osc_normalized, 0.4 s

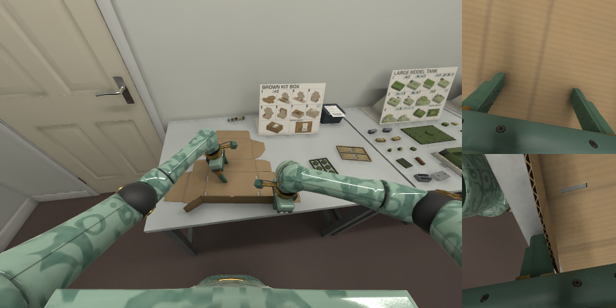R 374 -173 823, -1 0 -100, 100 0 -1, 0. L 543 28 817, -1 -31 -95, -100 2 0, 95. Base. Head 0 49. Camera 132 0 1400, 66 0 -75, 0 -100 0

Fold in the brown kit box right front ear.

[0.291, 0.052, -0.001, 0.114, 0.010, 0.002, 1.00, 0.000, 0.000, 0.000, 0.000, 0.000, 0.000, -0.75, 0.000, 0.000, 0.000, 0.000, 0.000]
